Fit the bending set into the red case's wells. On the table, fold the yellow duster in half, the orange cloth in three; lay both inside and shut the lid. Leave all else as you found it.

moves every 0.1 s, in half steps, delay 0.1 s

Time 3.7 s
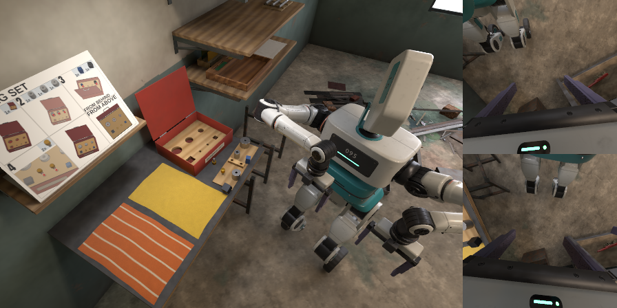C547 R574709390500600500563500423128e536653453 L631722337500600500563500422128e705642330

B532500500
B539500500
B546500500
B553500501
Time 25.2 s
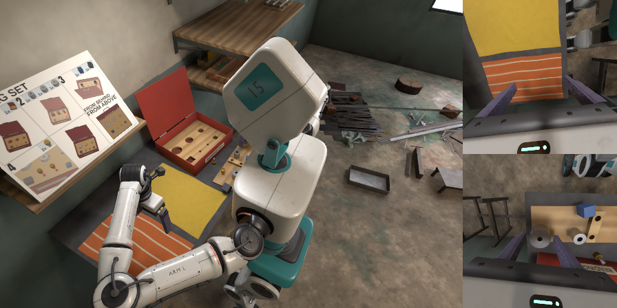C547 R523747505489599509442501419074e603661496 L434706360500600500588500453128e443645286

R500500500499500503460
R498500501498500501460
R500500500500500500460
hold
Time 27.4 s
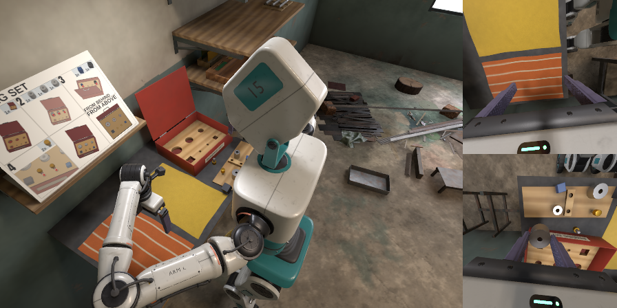C547 R501721501489599508442500419055e580659505 L434706360500600500588500453128e443645286

R395496481
R395496481
R395494481
R395494481
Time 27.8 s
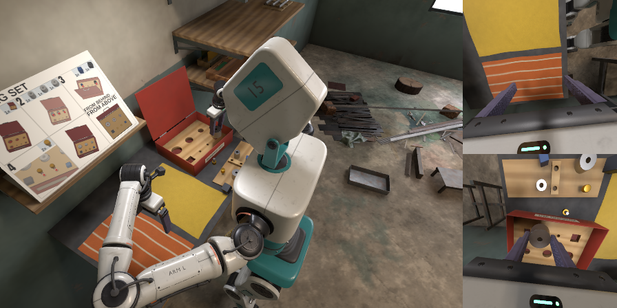C547 R478721497489599508442500419055e556659505 L434706360500600500588500453128e443645286

R395494481e401494478
R395496481e403490470
R395502481
R396512483
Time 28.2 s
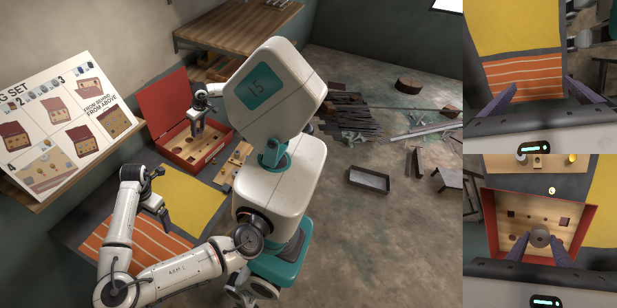C547 R458721494489599508442500419055e539658501 L434706360500600500588500453128e443645286

R399524483
R409538484
R430550488
R455556494
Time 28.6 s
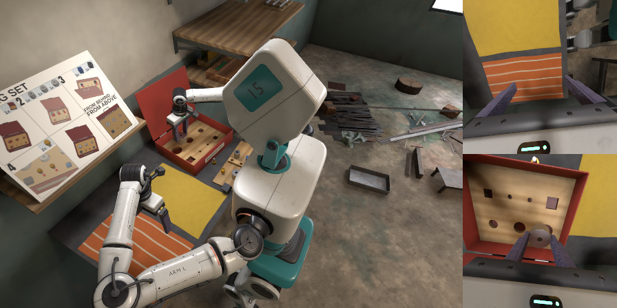C547 R434729489489599508442500419055e515662486 L434706360500600500588500453128e443645286

R478550499
R494538501
R501520502
R503506501
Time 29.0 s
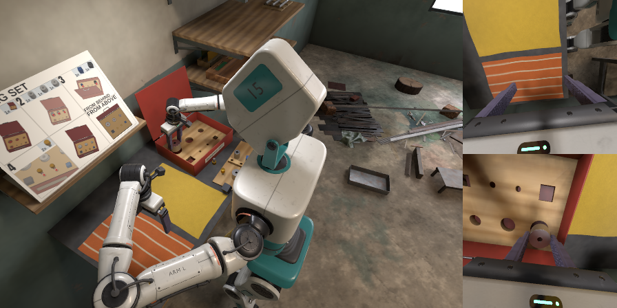C547 R430740489488599508442500419055e513667484 L434706360500600500588500453128e443646286

hold
hold
R500496500
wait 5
R502494499
hold
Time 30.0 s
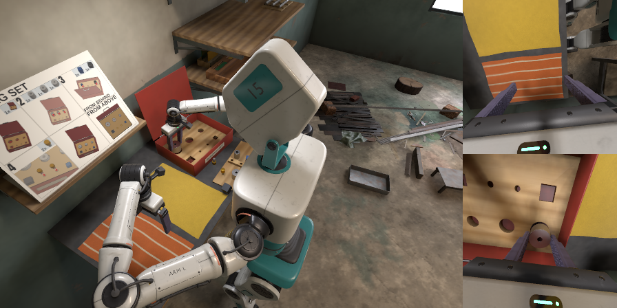C547 R430741489488599508442500419055e513667484 L434706360500600500588500453128e443646286

hold
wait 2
R503496501
R504500500
R504504500
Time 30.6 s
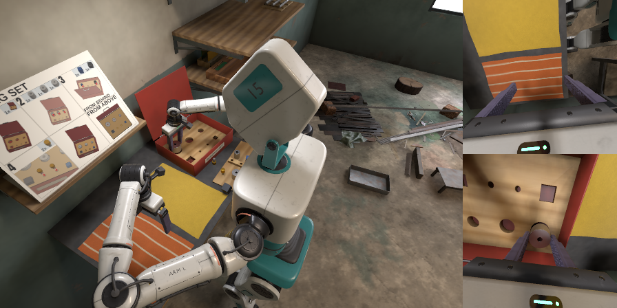C547 R430741489488599509442500419055e513667484 L434706360500600500588500453128e443646286

R502506499
R502506499
R502506499
R500506500
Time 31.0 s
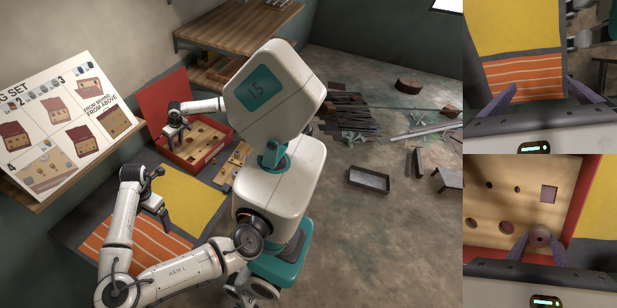C547 R431743489488599508442500419055e513668484 L434706360500600500588500453128e443646286

R500506500
R502506499
R502506499
R500506500
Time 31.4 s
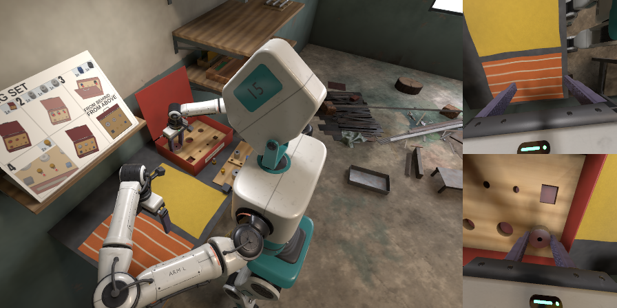C547 R431746489488599508442500419055e513669484 L434706360500600500588500453128e443646286

R500506500
R500506500
R500506500
hold
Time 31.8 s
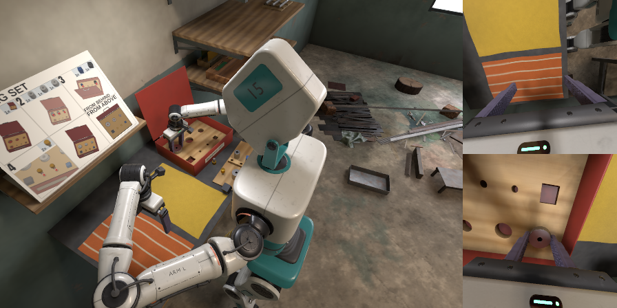C547 R431748489488599508442500419055e513670484 L434706360500600500588500453128e443646286

hold
hold
R500496500
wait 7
R500500500500500500513
hold
hold
hold
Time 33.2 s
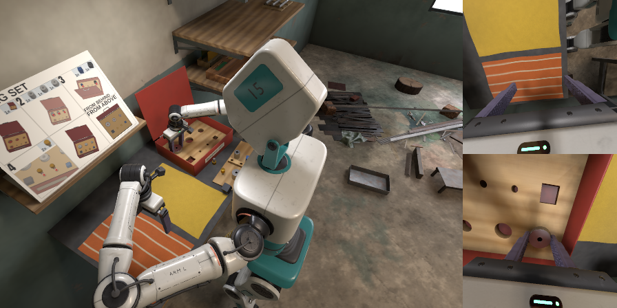C547 R431748489488599508442500419055e513671483 L434706360500600500588500453128e443646286

hold
hold
R502496499
R502478499
R502454499
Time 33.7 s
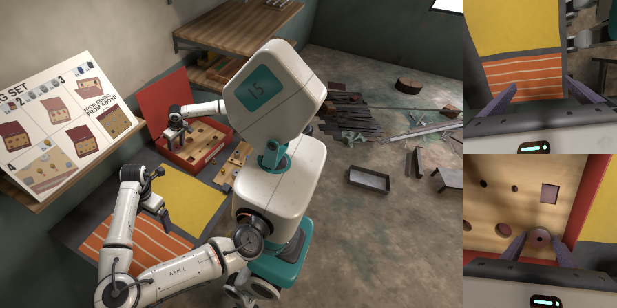C547 R431748489488599508442500419068e513670483 L434706360500600500588500453128e443646286

R504426500
R515410498500500500482
R546424496
R579450495
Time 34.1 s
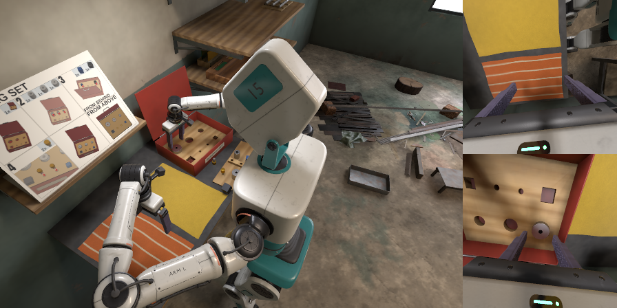C547 R433731488487599509442500419068e519662489 L434706360500600500588500453128e443646286

R597478495
R605494493
R609502491
R609502491
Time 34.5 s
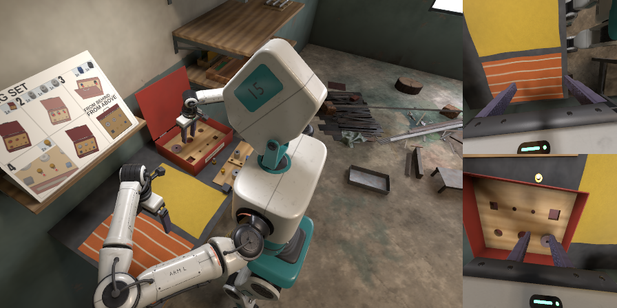C547 R452726487487599509442500419050e534660498 L434706360500600500588500453128e443646286

R609502491
R607502492
R609502491
R609504491
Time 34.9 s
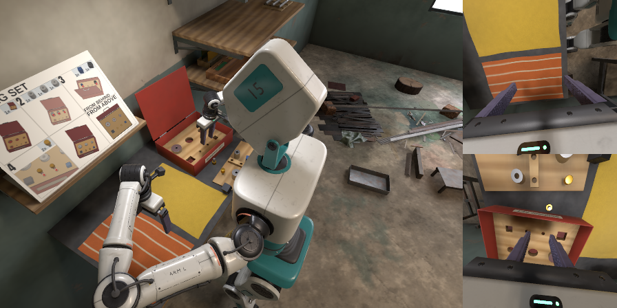C547 R478726485487599509442500419050e560661505 L434706360500600500588500453128e443646286

R609508491
R604514491
R592528494
R576542494
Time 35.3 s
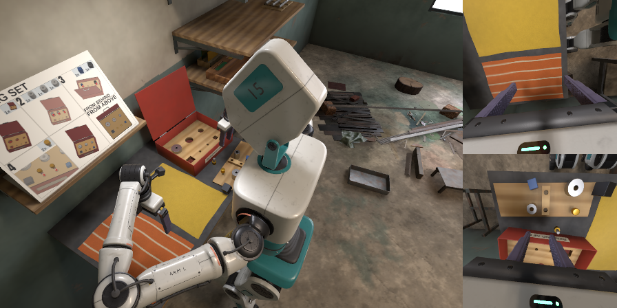C547 R501728483487599509442500419050e582662504 L434706360500600500588500453128e443646286

R555542495
R535532496
R518518499
R507508500
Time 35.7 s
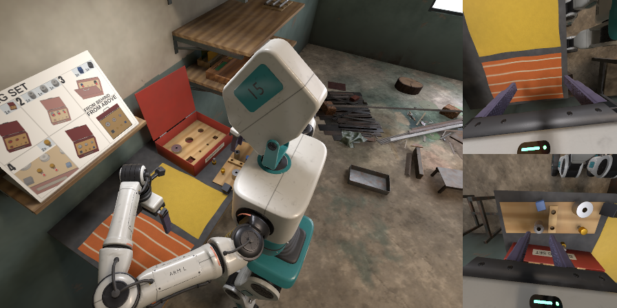C547 R511736482488599509442500419050e590663502 L434706360500600500588500453128e443646286

hold
hold
R500500500
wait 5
R498502501
hold
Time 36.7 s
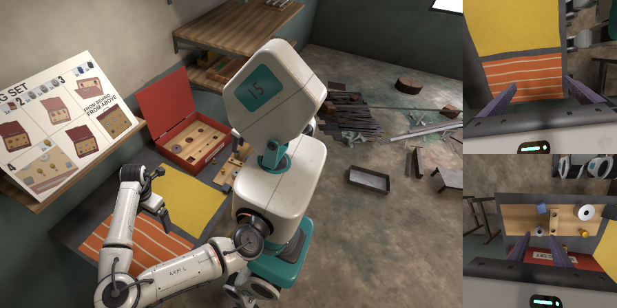C547 R512736483488599509442500419050e590663502 L434706360500600500588500453128e443646286

hold
R500502500
R501512502
R501526502
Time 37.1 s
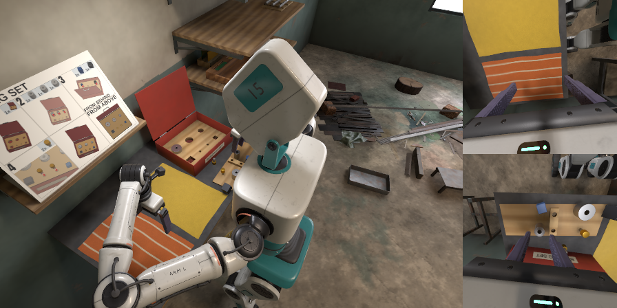C547 R512737483488599509442500419050e590663502 L434706360500600500588500453128e443646286

R501532502
R500534500
R502530499
R502524499
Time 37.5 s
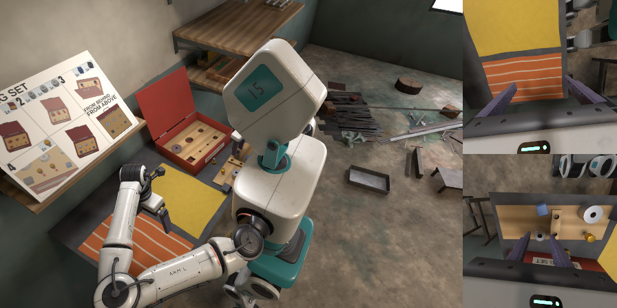C547 R512744483488599509442500419050e590664502 L434706360500600500588500453128e443646286

R500514500
hold
R500500500
R500500500500500500460
R500500500500500500460
R500500500500500500460
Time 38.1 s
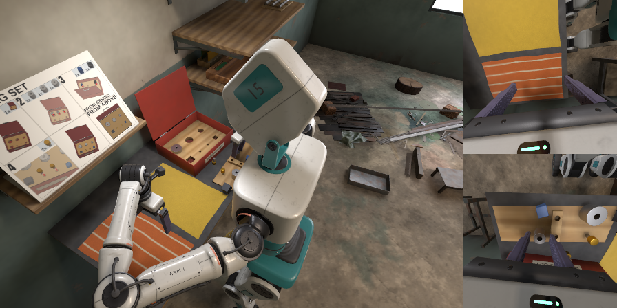C547 R512747483488599509442500419050e589665502 L434706360500600500588500453128e443646286

hold
hold
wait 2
R500500500500500500462
hold
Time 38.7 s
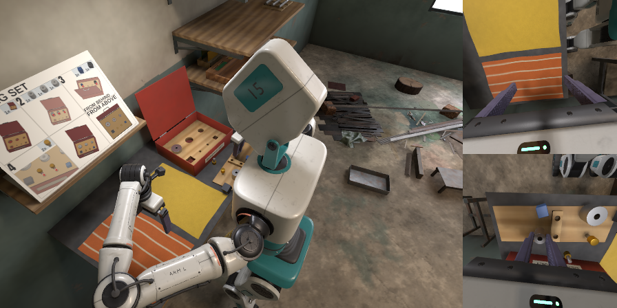C547 R512747483488599509442500419031e589665502 L434706360500600500588500453128e443646286

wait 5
R500478500
R498452501
R494426506
R487410513
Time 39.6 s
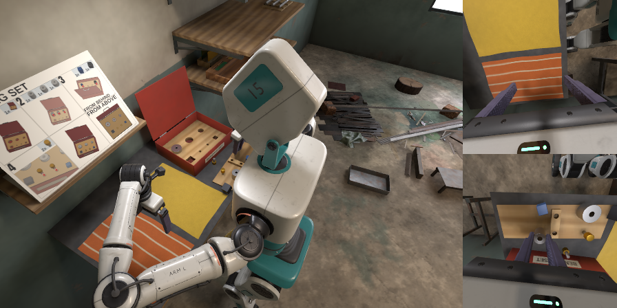C547 R512740483488599509442500419031e590664502 L434706360500600500588500453128e443646286

R466414529e475480508 Le500500500
R446430546
R431452560
R425474566
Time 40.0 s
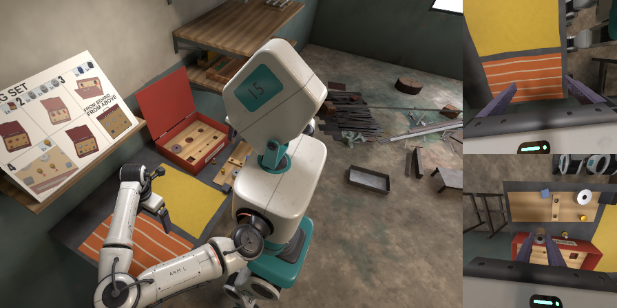C547 R503723491488599508442500419031e585660503 L434706360500600500588500453128e443646286

R422488568
R421496570
R421498571
R421500571e429492498
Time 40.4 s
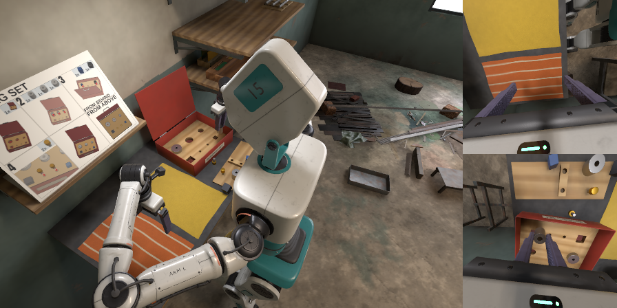C547 R486720506489599508442500419031e570659506 L434706360500600500588500453128e443646286

R421506571
R421512571
R426530567
R432546562
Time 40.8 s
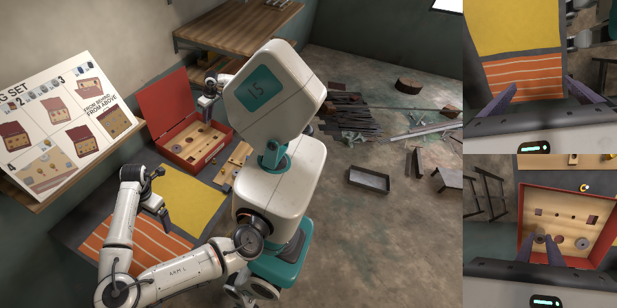C547 R469722521489599507442499419031e553659504 L434706360500600500588500453128e443646286

R451560546
R469564530
R486556515
R496542505
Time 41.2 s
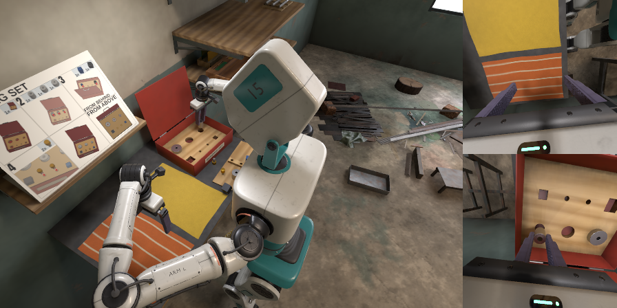C547 R460735529488599508442500419031e539664501 L434706360500600500588500453128e443646286

R501526502
hold
R503502501
R502502499
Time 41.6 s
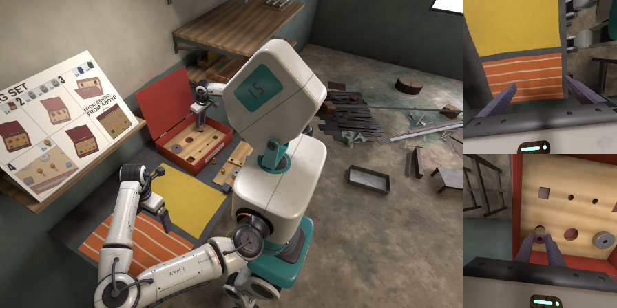C547 R459740530488599509442500419031e539666500 L434706360500600500588500453128e443646286

hold
hold
R500498500
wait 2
R500500500
R500504500
R500508500
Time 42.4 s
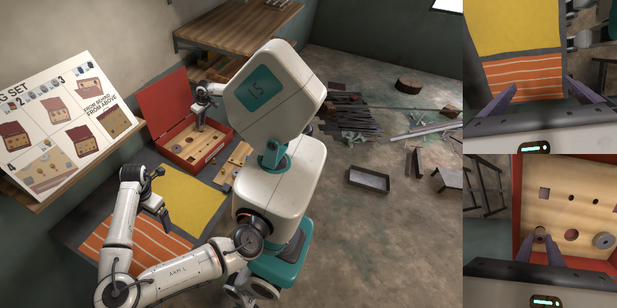C547 R459740530488599509442500419031e539667500 L434706360500600500588500453128e443646286

R500510500
R500510500
R500510500
R500510500
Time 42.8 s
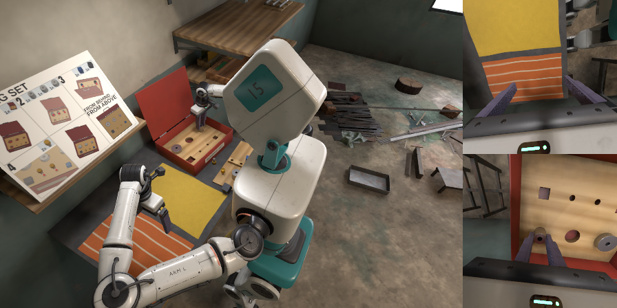C547 R459743530488599509442500419031e538668500 L434706360500600500588500453128e443646286

R500510500
R500510500
R502510499
R502510499
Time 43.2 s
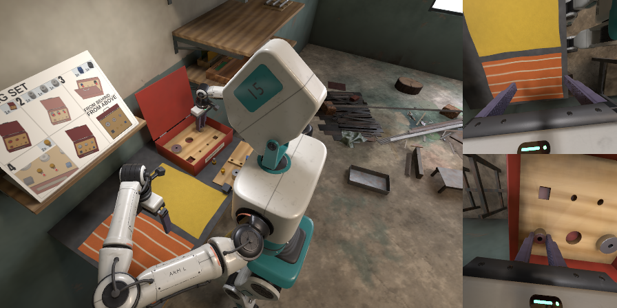C547 R459745530488599509442500419031e538669500 L434706360500600500588500453128e443646286

R500508500
R498508501
R499508498
R499506498
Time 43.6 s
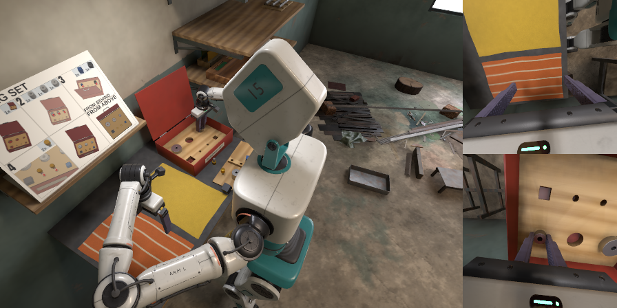C547 R460747530488599509442500419031e538670500 L434706360500600500588500453128e443646286

hold
hold
R500500500
hold
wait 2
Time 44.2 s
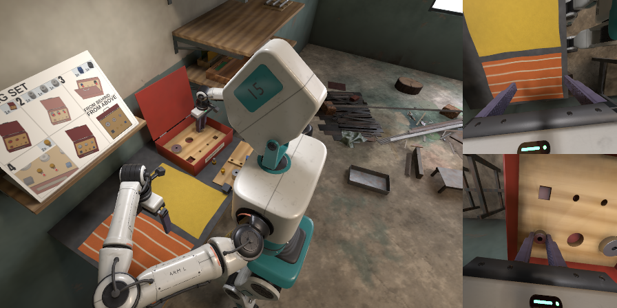C547 R459748530488599509442500419031e538670500 L434706360500600500588500453128e443646286

R500500500500500500513
hold
hold
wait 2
R500486500
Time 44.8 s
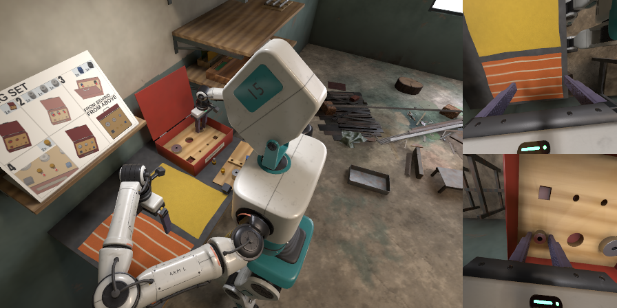C547 R459748530488599509442500419044e538670500 L434706360500600500588500453128e443646286

R501468497
R501440497
R504418495500500500518
R515418475499500498500
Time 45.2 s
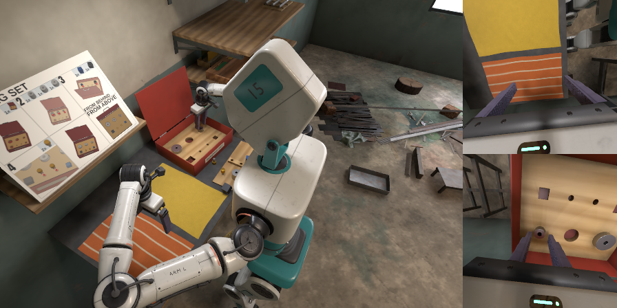C547 R460738529488599509442500419044e539667500 L434706360500600500588500453128e443646286

R532436448498500497500
R545464431497500495500
R552488420497500495500
R555500413495500496500
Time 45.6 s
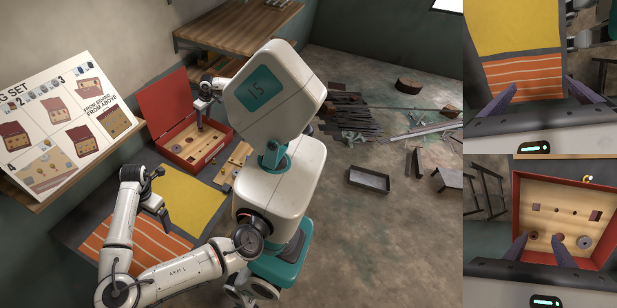C547 R467726517490599508442501419062e547661503 L434706360500600500588500453128e443646286

R555504413494500494500
R555504413493500492500
R555502413494500494500
R557502412494500494500
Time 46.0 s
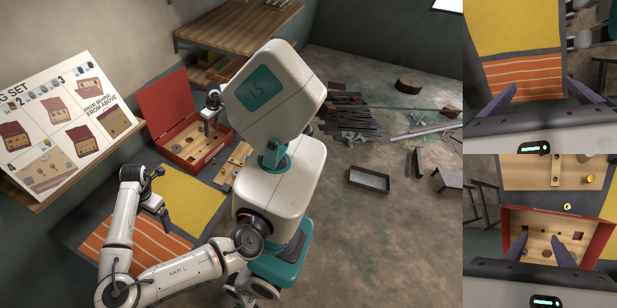C547 R479726499493600506442500419062e557661505 L434706360500600500588500453128e443646286

R556502411494500494500e523496503
R554504412494500494500e513496502
R554506414496500493500e508500502
R553512417496500493500e508504502
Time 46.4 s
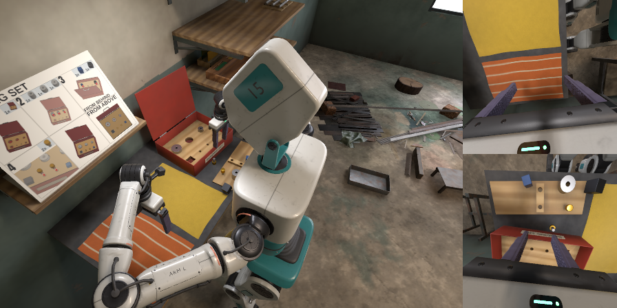C547 R491727480496600503442500419062e563661506 L434706360500600500588500453128e443645286

R549516422495498496500e503502501
R545522427
R542524430496500498500
R543528432
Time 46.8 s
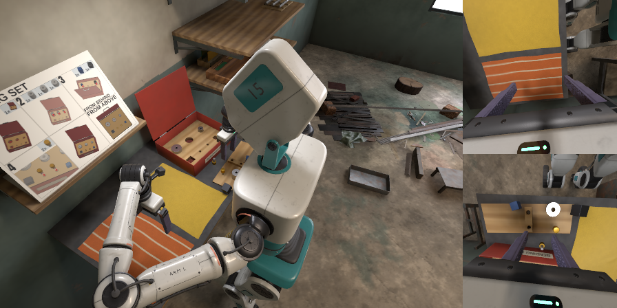C547 R502731461498600501442500419062e563662506 L434706360500600500588500453128e443646286

R540528434498500497500
R533522446
R524516462
R514510477497500499500
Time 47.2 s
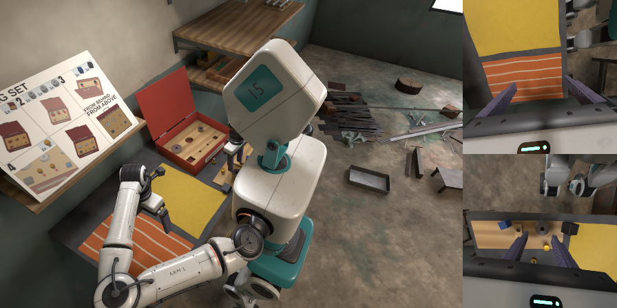C547 R509736450500600501442501419062e560664505 L434706360500600500588500453128e443646286

R506504490
R502500496
R502500499
hold
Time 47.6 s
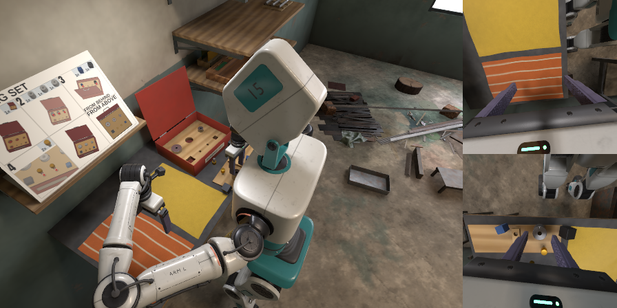C547 R510737448500600500442500419062e559665505 L434706360500600500588500453128e443646286

hold
R500514500
R502528499
R501532497
R499532498
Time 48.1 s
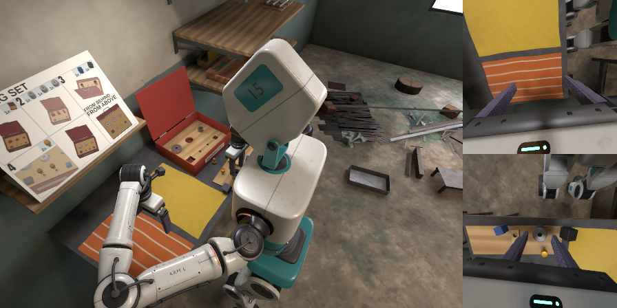C547 R511740448500600500442500419062e559668505 L434706360500600500588500453128e443646286

R500530500
R500526500
R500514500
hold
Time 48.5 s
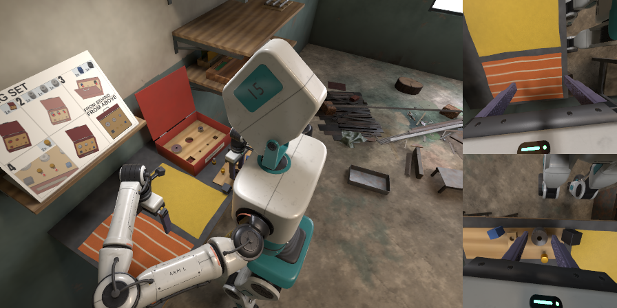C547 R511746448500600500442500419062e559670505 L434706360500600500588500453128e443646286

R500500500
R500500500500500500460
R500500500500500500460
R500500500500500500460
R500500500500500500460
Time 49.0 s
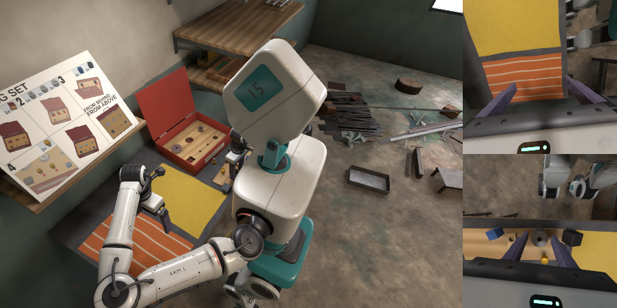C547 R511747448500600500442500419054e559670505 L434706360500600500588500453128e443646286

R500500500500500500490
R500500500500500500490
R500500500500500500490
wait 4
R500480500
R498456501
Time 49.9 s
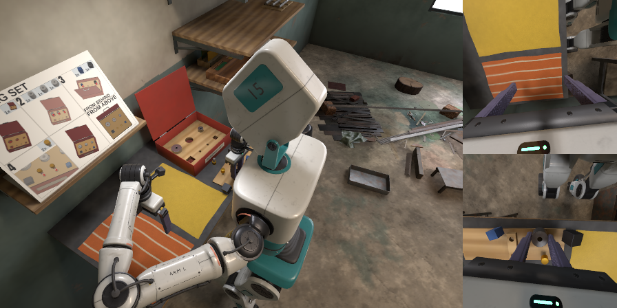C547 R511747448500600500442500419043e559670505 L434706360500600500588500453128e443646286

R493430504e499464503
R486414511e499456503
R464424533e498462501
R443446553
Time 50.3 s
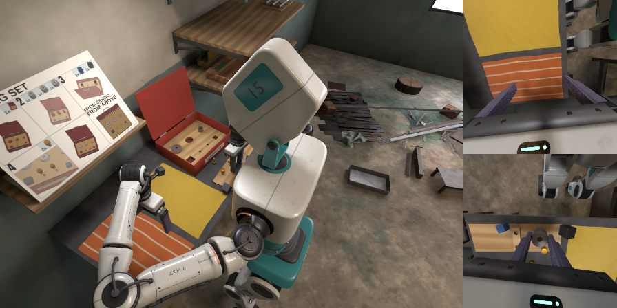C547 R509733449500600500442500418043e559663505 L434706360500600500588500453128e443645286

R433460563
R431464564
R430470565
R427476565
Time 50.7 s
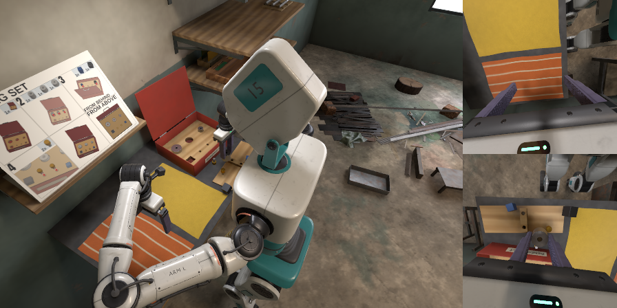C547 R496723462501600499442500419043e557660505 L434706360500600500588500453128e443645286

R426488567
R424494568e463494492
R426498567e459490490
R424498568
